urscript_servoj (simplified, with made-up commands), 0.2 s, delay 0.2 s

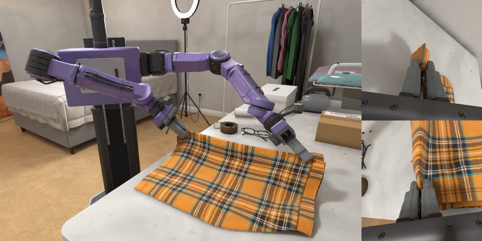R joints 101 -14 68 85 59 32 68, 386 309 100, 21 69 -69, 76 -56 -33, 8. L joints 103 73 52 74 35 23 102, 651 629 100, 78 34 -52, 61 -60 53, 12. Torso joints 652. Camera 1180 163 444, -93 16 -34, 18 98 -2
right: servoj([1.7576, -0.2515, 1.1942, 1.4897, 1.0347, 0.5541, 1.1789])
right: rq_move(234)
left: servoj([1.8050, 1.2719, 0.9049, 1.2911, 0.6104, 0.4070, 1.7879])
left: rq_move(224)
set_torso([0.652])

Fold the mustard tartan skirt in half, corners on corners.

right: servoj([1.5435, -0.3517, 1.1665, 1.3823, 0.8105, 0.5042, 1.3485])
right: rq_move(241)
left: servoj([1.6588, 1.3204, 0.9344, 1.2383, 0.4932, 0.2840, 1.9506])
left: rq_move(238)
